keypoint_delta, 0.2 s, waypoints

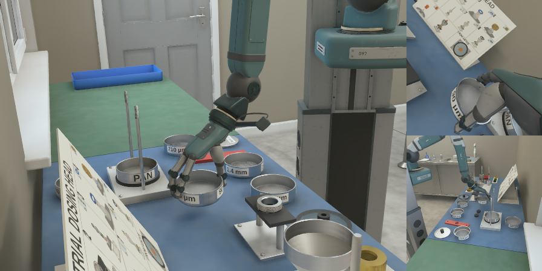R -20 428 881, -5 100 -3, -85 -6 -52, 96, tips 15 -8 124, 23 110 122, 3 107 125. Base. Camera 494, -1 33 94, 100 4 0

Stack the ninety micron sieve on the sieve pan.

R501450579497499484499501520t501538502i496470506m503481501 B501500500
